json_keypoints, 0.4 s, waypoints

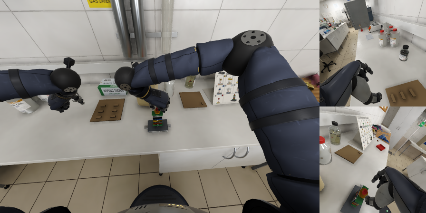R 475 -10 189, 18 1 -98, 4 -100 0, 26, tips 15 18 124, 15 76 125, 7 43 74, -10 40 66, -21 39 59. L 497 400 201, 38 7 -92, 17 -98 0, 39, tips 15 -9 124, 15 -84 125, 7 -44 74, -10 -40 66, -21 -39 60. Base. Camera 131 -2 562, 68 -2 -73, -3 -100 0
{"right": {"points": [454.1, -11.1, 307.6, 474.2, 13.1, 189.5, 476.2, -33.3, 189.4], "thumb": [15.4, 18.1, 124.4], "index": [15.2, 75.7, 125.3], "middle": [6.5, 43.3, 73.8], "ring": [-9.8, 40.2, 65.6], "little": [-21.2, 38.7, 59.2]}, "left": {"points": [451.2, 392.0, 311.5, 502.5, 371.1, 201.0, 492.2, 429.7, 201.2], "thumb": [15.2, -9.3, 124.5], "index": [14.7, -83.8, 125.3], "middle": [6.6, -43.7, 74.2], "ring": [-9.7, -40.3, 65.8], "little": [-21.0, -38.8, 59.8]}, "base": [0.0, 0.0, 0.000]}

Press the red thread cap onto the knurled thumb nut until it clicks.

{"right": {"points": [437.9, -83.3, 341.7, 457.5, -56.5, 223.6, 459.7, -108.4, 223.5], "thumb": [15.2, 14.2, 124.3], "index": [15.2, 78.9, 125.2], "middle": [6.6, 43.7, 73.7], "ring": [-9.9, 40.2, 65.5], "little": [-21.2, 39.1, 58.7]}, "left": {"points": [450.7, 391.9, 311.8, 502.0, 371.2, 201.3, 491.7, 429.2, 201.4], "thumb": [14.4, -9.8, 124.5], "index": [14.7, -83.8, 125.9], "middle": [6.6, -43.7, 73.7], "ring": [-9.8, -40.2, 66.3], "little": [-20.9, -39.2, 59.7]}}
